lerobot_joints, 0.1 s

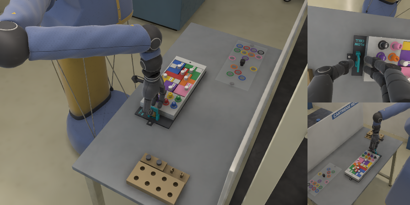R joints 109 47 -115 122 -71 7 61, 635 -225 923, -1 8 -100, -22 97 8, 25, tips 0 -25 176, 15 24 178, -15 23 178. Torso joints 673. Base. Camera 1201 -902 1916, -43 52 -74, 76 65 1
{"j1.pos": 108.6, "j2.pos": 47.1, "j3.pos": -114.5, "j4.pos": 122.4, "j5.pos": -70.6, "j6.pos": 6.7, "j7.pos": 60.8, "grip.pos": 17, "thumb_x.pos": 0.0, "thumb_y.pos": -24.5, "thumb_z.pos": 176.3, "index_x.pos": 15.2, "index_y.pos": 23.6, "index_z.pos": 178.0, "middle_x.pos": -15.2, "middle_y.pos": 23.2, "middle_z.pos": 178.2, "t1.pos": 673.4, "forward.pos": 0.0, "left.pos": 0.0, "turn_left.pos": 0.0}

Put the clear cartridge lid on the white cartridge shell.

{"j1.pos": 109.8, "j2.pos": 47.3, "j3.pos": -113.7, "j4.pos": 122.7, "j5.pos": -71.6, "j6.pos": 8.1, "j7.pos": 61.1, "grip.pos": 17, "thumb_x.pos": 0.0, "thumb_y.pos": -25.1, "thumb_z.pos": 176.3, "index_x.pos": 15.2, "index_y.pos": 23.7, "index_z.pos": 178.0, "middle_x.pos": -15.2, "middle_y.pos": 23.9, "middle_z.pos": 178.1, "t1.pos": 673.5, "forward.pos": 0.0, "left.pos": 0.0, "turn_left.pos": 0.0}
